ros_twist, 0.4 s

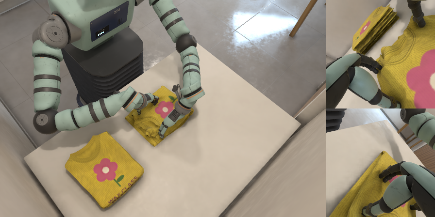R 442 -82 30, 0 -5 -100, 0 100 -5, 66, tips 13 0 105, 18 79 106, 3 79 105. L 572 -80 23, 0 -6 -100, -7 100 -6, 72, tips 13 5 104, 18 -79 105, 3 -79 105. Base. Camera 861 -428 996, -33 36 -87, 69 73 4

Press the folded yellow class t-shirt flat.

right_twist: {linear: {x: -0.001, y: -0.013, z: -0.007}, angular: {x: 0.00, y: 0.00, z: 0.00}}
right_gripper: {position: 0.080}
right_thumb: {thumb_x: 0.000, thumb_y: -0.015, thumb_z: -0.002}
right_index: {index_x: 0.000, index_y: 0.017, index_z: -0.002}
right_middle: {middle_x: 0.000, middle_y: 0.017, middle_z: 0.000}
left_twist: {linear: {x: 0.000, y: -0.013, z: -0.001}, angular: {x: 0.00, y: 0.00, z: 0.00}}
left_gripper: {position: 0.081}
left_thumb: {thumb_x: 0.000, thumb_y: 0.010, thumb_z: -0.002}
left_index: {index_x: 0.000, index_y: -0.011, index_z: 0.000}
left_middle: {middle_x: 0.000, middle_y: -0.013, middle_z: 0.000}
cmd_vel: {linear: {x: 0.000, y: 0.000}, angular: {z: 0.000}}
